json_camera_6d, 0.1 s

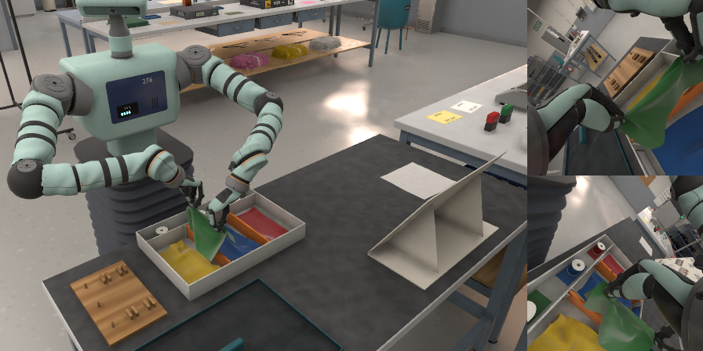R -206 83 1282, 0 87 50, 77 -32 55, 0, tips 12 41 104, 19 38 104, 4 45 107. L -117 137 1189, 0 87 50, 77 -31 55, 0, tips 13 -34 104, 17 -44 104, 3 -40 105. Base. Camera 856, 0 -87 -50
{"right": {"position": [-0.206, 0.083, 1.282], "rotation": [-0.634, -0.384, 0.671, 0.773, -0.319, 0.548], "gripper": 0.000, "thumb": [0.012, 0.041, 0.104], "index": [0.019, 0.038, 0.104], "middle": [0.004, 0.045, 0.107]}, "left": {"position": [-0.117, 0.137, 1.189], "rotation": [-0.635, -0.385, 0.670, 0.773, -0.314, 0.551], "gripper": 0.000, "thumb": [0.013, -0.034, 0.104], "index": [0.017, -0.044, 0.104], "middle": [0.003, -0.040, 0.105]}, "base": [0.000, 0.000, 0.000]}

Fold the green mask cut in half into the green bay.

{"right": {"position": [-0.209, 0.087, 1.281], "rotation": [-0.635, -0.384, 0.671, 0.773, -0.318, 0.549], "gripper": 0.000, "thumb": [0.015, 0.060, 0.096], "index": [0.016, 0.029, 0.099], "middle": [0.004, 0.033, 0.101]}, "left": {"position": [-0.122, 0.140, 1.188], "rotation": [-0.635, -0.384, 0.670, 0.772, -0.314, 0.552], "gripper": 0.000, "thumb": [0.014, -0.050, 0.097], "index": [0.017, -0.036, 0.100], "middle": [0.003, -0.035, 0.101]}, "base": [0.000, 0.000, 0.000]}
